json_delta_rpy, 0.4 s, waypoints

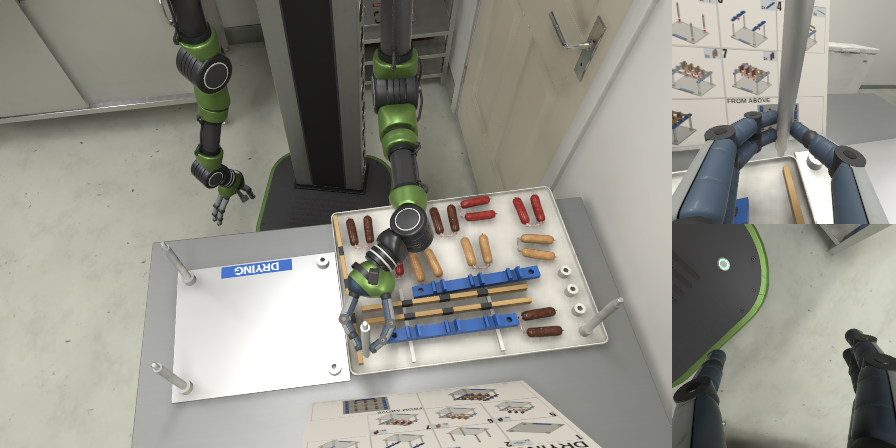R 146 -272 412, 14 -10 -99, 81 -57 17, 126, tips 0 -75 146, 12 74 147, -12 74 147. L 685 235 896, 97 4 -26, 4 -100 -1, 10, tips 0 14 145, 12 -13 146, -12 -13 147. Base. Camera 959 276 1820, -49 -13 -87, -15 99 -6

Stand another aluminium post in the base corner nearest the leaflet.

{"right": {"position": {"x": -0.1, "y": -0.1, "z": 0.0}, "thumb": {"thumb_x": 0.0, "thumb_y": 0.1, "thumb_z": 0.0}, "index": {"index_x": 0.0, "index_y": -0.1, "index_z": 0.0}, "middle": {"middle_x": 0.0, "middle_y": -0.1, "middle_z": 0.0}}, "left": {"position": {"x": 22.3, "y": -58.3, "z": -17.6}, "rotation": {"roll": 0.1, "pitch": 0.0, "yaw": -2.0}, "grip": 0.00, "thumb": {"thumb_x": 0.0, "thumb_y": -11.0, "thumb_z": -4.0}, "index": {"index_x": 0.0, "index_y": 9.9, "index_z": -3.9}, "middle": {"middle_x": 0.0, "middle_y": 13.0, "middle_z": -6.0}}, "base": {"forward": 0.0, "left": -0.1, "turn_left": 0.0}}
